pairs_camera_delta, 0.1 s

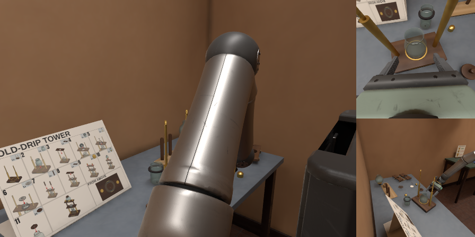R 50 222 888, -60 52 60, 60 -20 77, 95. Base. Camera 550, 0 -96 -27

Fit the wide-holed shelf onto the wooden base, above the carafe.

position x=+2 y=-40 z=-12 rotation rx=+0.1 ry=+0.0 rz=-0.1 grip=+4 | base forward=+0 left=+0 turn_left=+0.0
